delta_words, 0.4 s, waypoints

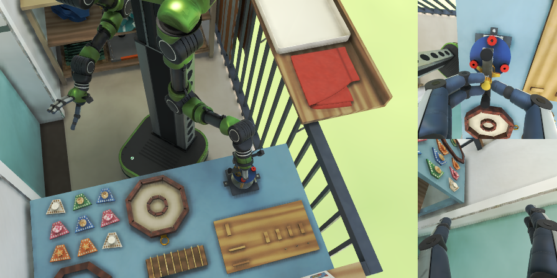R -557 1448 814, -44 15 -89, -30 -95 -1, 126, tips 0 -75 146, 12 74 147, -12 74 147. L 176 1509 629, -1 100 9, 26 9 -96, 8, tips 0 13 129, 12 -12 130, -12 -11 131. Base. Camera 1674, 3 89 45, 100 -3 0

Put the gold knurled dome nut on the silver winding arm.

R right 0t500500500i500500500m500500500 L down 13 away 1 tipaway 1 close 8t500497499i500502499m500504498 B500500500
